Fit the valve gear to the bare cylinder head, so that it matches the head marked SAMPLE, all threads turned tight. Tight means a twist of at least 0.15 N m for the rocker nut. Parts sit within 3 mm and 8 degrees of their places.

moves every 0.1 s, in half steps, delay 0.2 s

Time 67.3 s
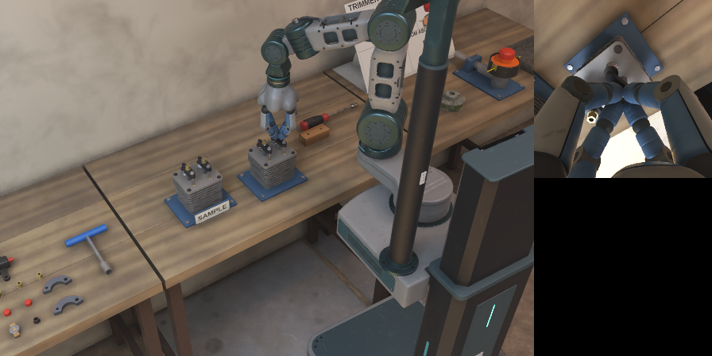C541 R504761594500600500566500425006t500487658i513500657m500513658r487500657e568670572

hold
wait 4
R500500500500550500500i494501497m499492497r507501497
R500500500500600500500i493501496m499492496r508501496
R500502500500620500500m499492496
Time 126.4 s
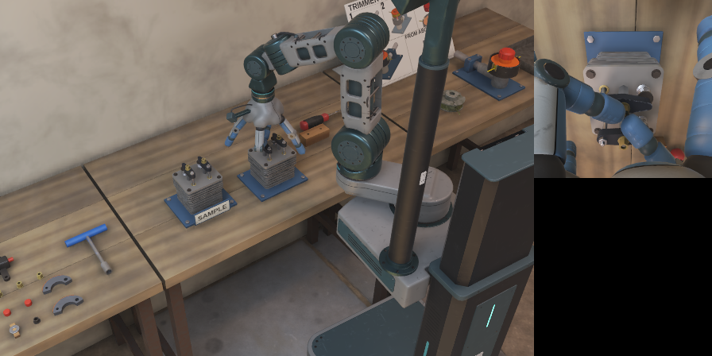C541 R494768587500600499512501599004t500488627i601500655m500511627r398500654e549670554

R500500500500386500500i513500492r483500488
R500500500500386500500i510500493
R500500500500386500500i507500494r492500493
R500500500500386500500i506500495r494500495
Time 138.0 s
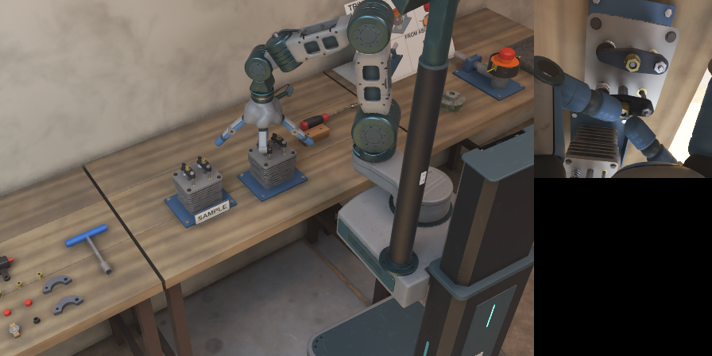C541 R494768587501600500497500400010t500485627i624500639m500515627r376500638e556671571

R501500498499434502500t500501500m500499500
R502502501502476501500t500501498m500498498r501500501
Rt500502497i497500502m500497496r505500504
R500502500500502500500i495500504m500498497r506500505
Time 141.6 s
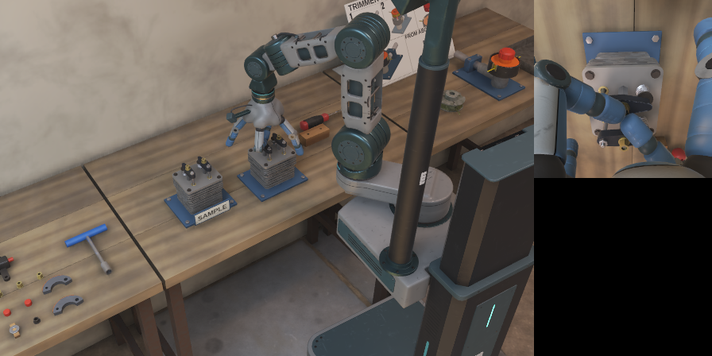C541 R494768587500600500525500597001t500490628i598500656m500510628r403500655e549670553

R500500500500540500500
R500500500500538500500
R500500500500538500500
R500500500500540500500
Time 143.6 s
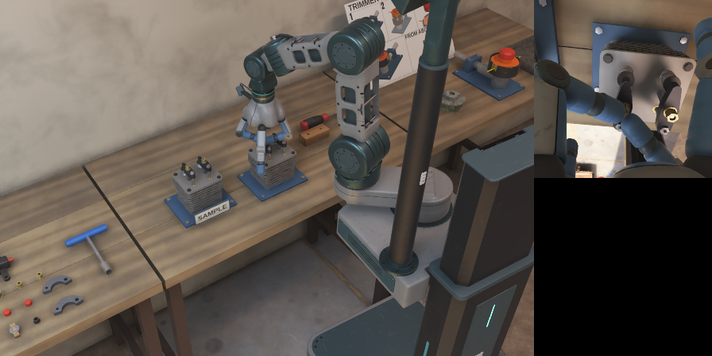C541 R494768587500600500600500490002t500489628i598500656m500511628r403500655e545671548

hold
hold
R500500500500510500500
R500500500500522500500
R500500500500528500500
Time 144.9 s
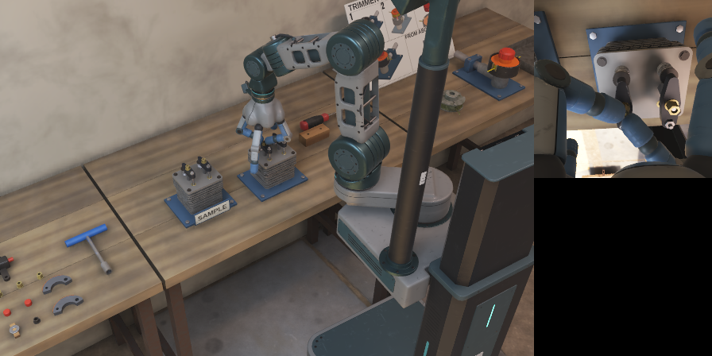C541 R494768587500600500596500471003t500489628i598500656m500511628r403500655e545671547

R500500500500516500500
hold
hold
R500500500502512501500
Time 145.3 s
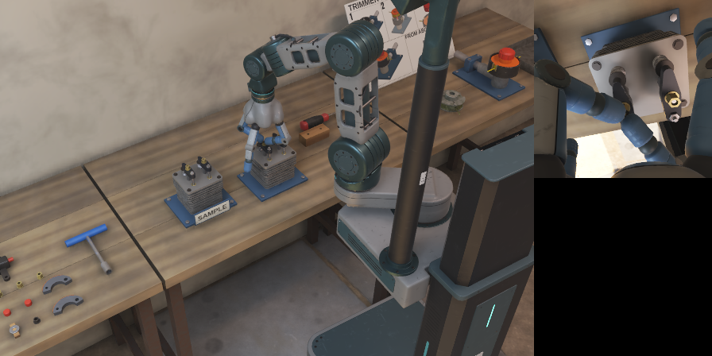C541 R494768587500600500590500456002t500489628i598500656m500511628r403500655e544671546

R500500500502522501500
R500500500500526500500e481504475
R500500500500524500500e469510460
R500500500500518500500
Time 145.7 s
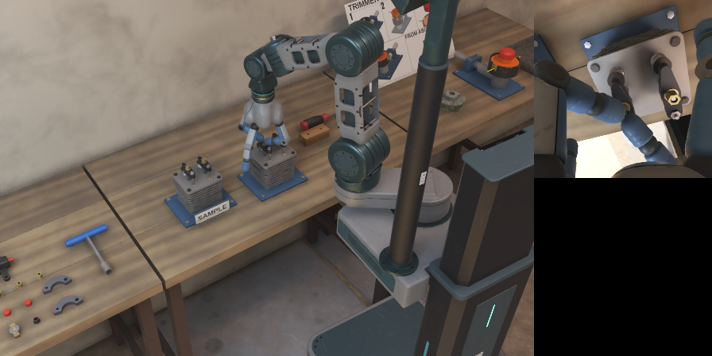C541 R494768587499600501586501449002t500489628i598500656m500511628r403500655e544671546

Re492506487
hold
Ri499500500m500486485
R500500500500496500500t500508493m500488488
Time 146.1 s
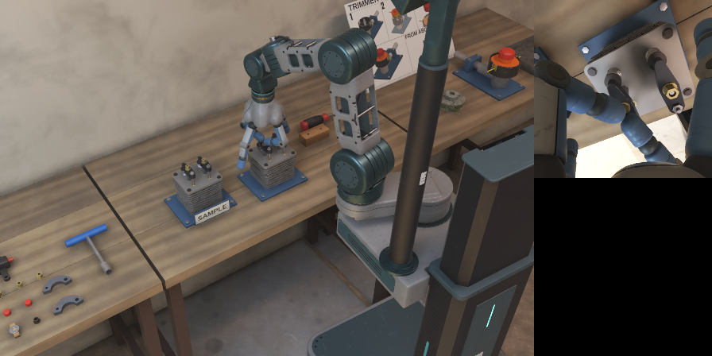C541 R494768587500600500579500438002t500490628i598500656m500511628r403500655e540672541

R500500500500464500500t500503497m500494495
R500500500500424500500t500499500i501500500m500501500
R502500501500402500500t500497500m500503500
R502500501500400500500t500501499i520500488m500498498r480500488
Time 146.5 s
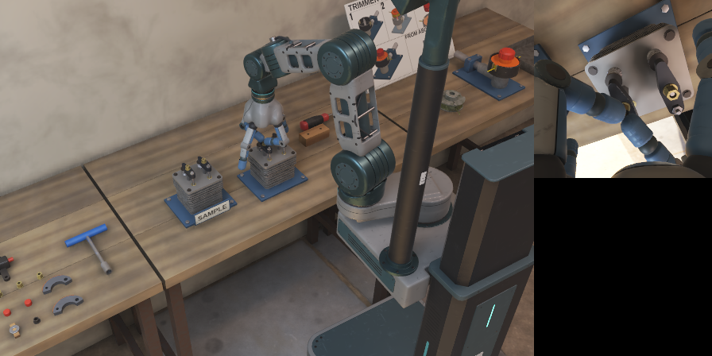C541 R494768587500600500584500446002t500489628i597500656m500511628r403500655e540672540

R500502500500430500500t500505496i522500486m500492494r477500486
R500502500500470500500t500508493i512500492m500487489r487500493
Rt500501499i511500491m500498498r489500491
Rt500504497i503500497m500493494r498500498
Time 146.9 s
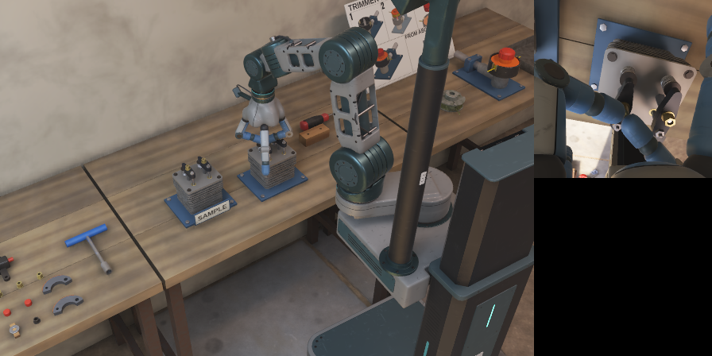C541 R494768587500600500600500508002t500489627i613500647m500511627r388500647e541672541

Rt500507494i496500503m500489489r500500499
Rt500508492m500487487r507500505
Ri493500505r507500505
R500502500500504500500i493500505r507500505
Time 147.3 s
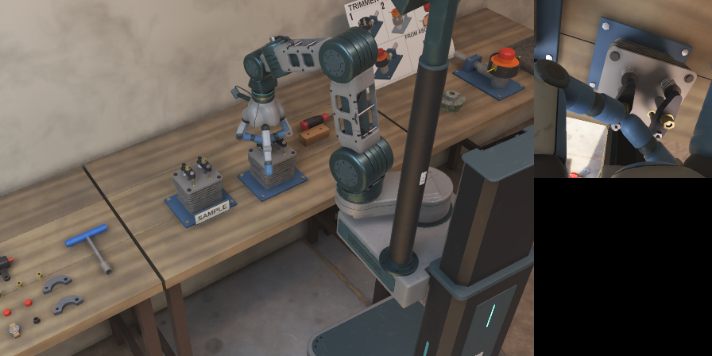C541 R494768587500600500599500511002t500489627i619500643m500511627r381500642e541672542

R500502500500506500500i493500505r507500505
R500502500500508500500i493500505r507500505
R500502500500510500500i493500504r507500504
R500502500500510500500r507500504
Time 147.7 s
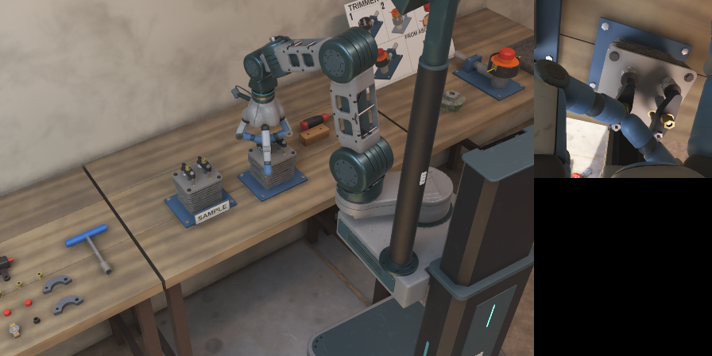C541 R494768587500600500600500509002t500489627i610500649m500511627r389500648e541672542

R500502500500510500500i496500502r508500504
R500502500500508500500i495500502r507500504
hold
Ri496500502
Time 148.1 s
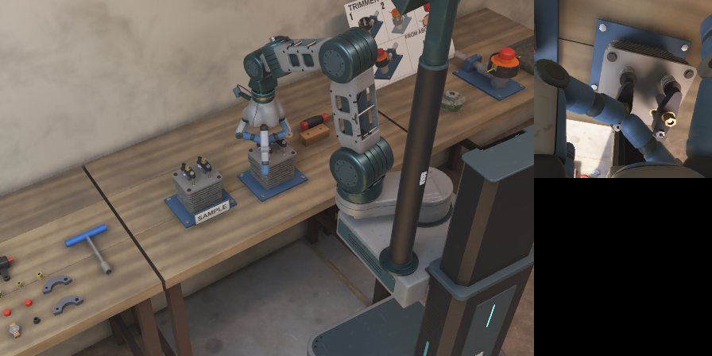C541 R494768587500600500600500503002t500489627i603500653m500511627r398500653e541672541

hold
Rt500507494m500488489
Rt500503498m500495496
R500500500t500499500i501500499m500501500
R500498500t500497500m500503500
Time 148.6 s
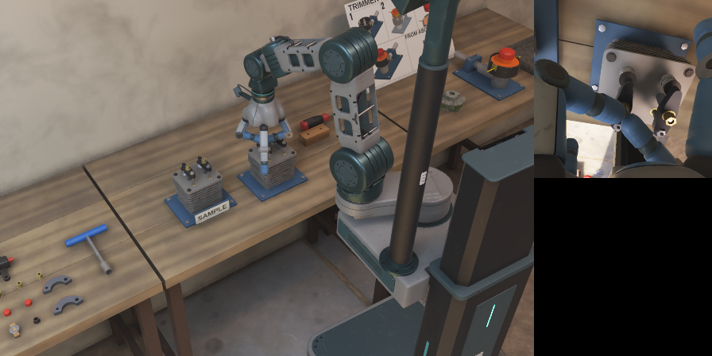C541 R494768587500600500600500501002t500489627i598500656m500511628r402500656e541672541

R500496500t500495500m500505500
R500486500i508500496m500505500r492500496
R500472500t500497500i513500493r485500491
R499450502i515500491r485500491
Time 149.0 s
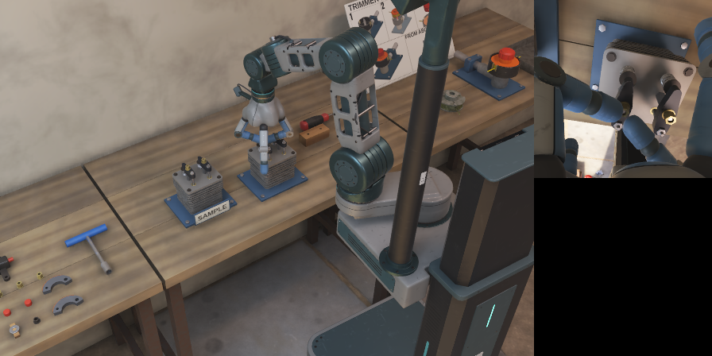C541 R494768587500600500600500501009t500486627i599500655m500514628r402500656e541672541

R498430503t500496500i514500490m500504500r486500490
R489418512t500487501i512500491m500515500r487500490
R478414521t500479516i509500493m500525521r490500492
R471420529t500473529i506500495m500525528
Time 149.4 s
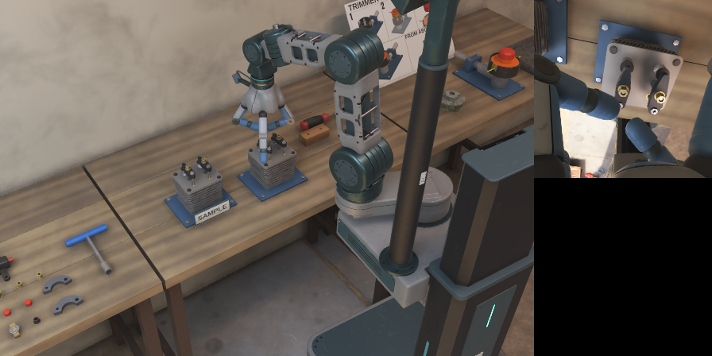C541 R494758587499600500600501501015t500483627i614500646m500517628r387500647e544671539

R470430530t500482524r497500497
R476448525
R483464518t500496504i501500499m500506505
R490482510
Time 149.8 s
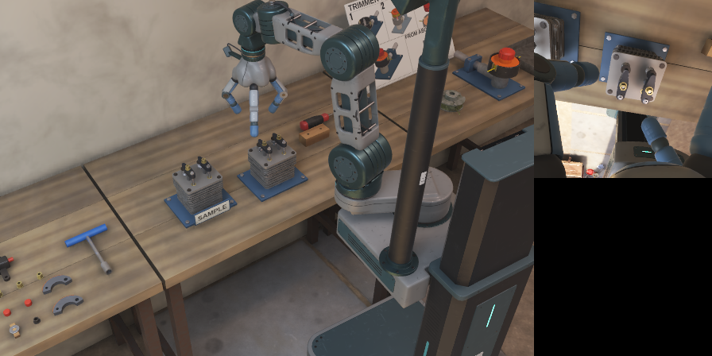C541 R488739593500600500600500500072t500453655i623500639m500545654r377500639e542671543

hold
hold
hold
hold
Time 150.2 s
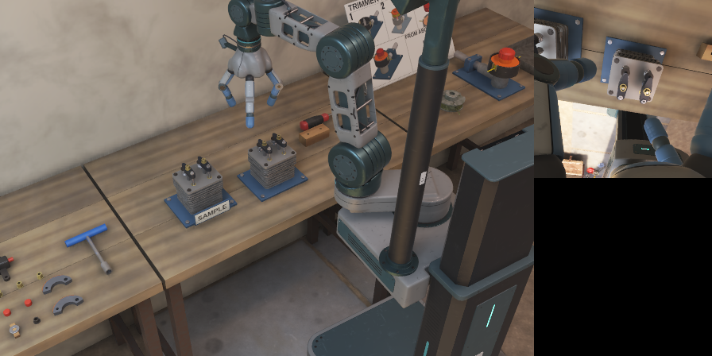C541 R486736595500600500600500501080t500450658i624500638m500550657r376500638e540672546

hold
hold
hold
hold
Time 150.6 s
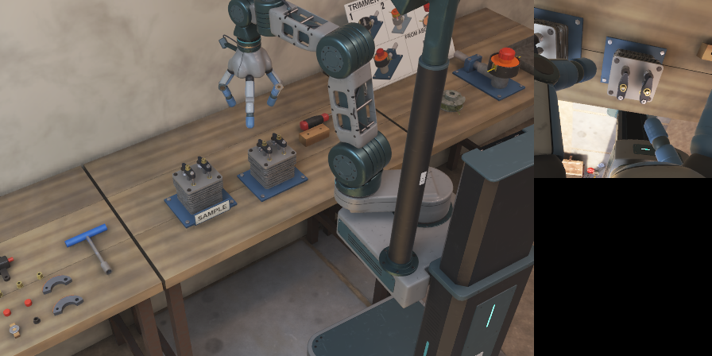C541 R486736595500600500600500501080t500450658i624500638m500550658r376500638e540672546

hold
hold
hold
hold
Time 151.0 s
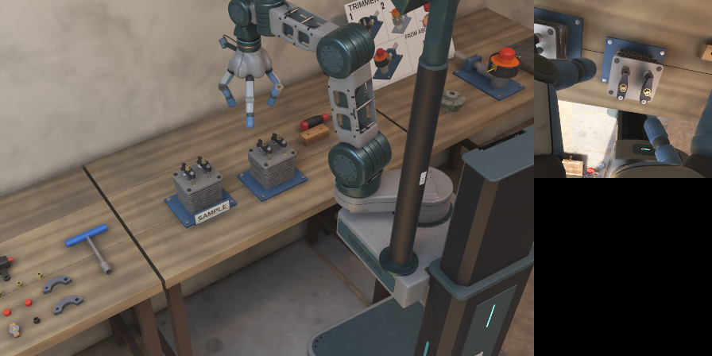C541 R486736595500600500600500501080t500450658i624500638m500550658r376500638e540672546

done
